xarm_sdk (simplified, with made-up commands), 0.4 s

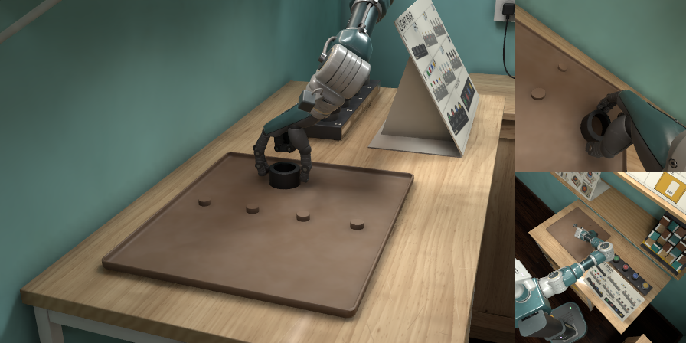R 439 -543 27, 0 0 -100, 16 -99 1, 66, tips 15 6 124, 24 88 126, 6 87 126, -10 40 66, -22 39 60. Base. Camera 1321 112 494, -71 -58 -39, -62 78 -3
arm.set_servo_cartesian([439.1, -542.7, 27.0, 179.7, -0.2, 9.2])
arm.set_gripper_position(587)
arm.move_thumb(15.0, 6.2, 124.4)
arm.move_index(24.1, 87.7, 125.9)
arm.move_middle(6.0, 87.3, 125.6)
arm.move_ring(-9.6, 40.1, 65.6)
arm.move_little(-21.6, 39.2, 59.7)
base.move(0.0, 0.0, 0.0)

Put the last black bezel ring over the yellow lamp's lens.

arm.set_servo_cartesian([438.9, -542.7, 27.0, 179.7, -0.2, 9.2])
arm.set_gripper_position(470)
arm.move_thumb(15.1, 13.7, 124.4)
arm.move_index(24.1, 83.0, 125.9)
arm.move_middle(5.9, 78.9, 125.7)
arm.move_little(-21.4, 39.2, 59.3)
